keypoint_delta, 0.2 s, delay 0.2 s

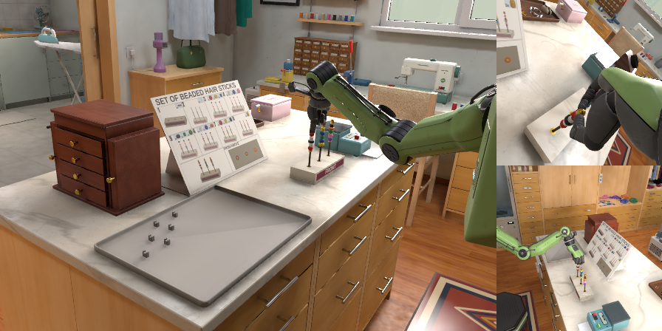R 219 397 1332, 0 100 0, 20 0 98, 1, tips 18 34 106, 19 57 108, 7 44 65, -10 41 58. Base. Camera 551, 1 36 93, 100 -4 0

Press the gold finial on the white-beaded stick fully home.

R503500502502500504501500495t500501499i500497498m500501499r500501499 B500500500
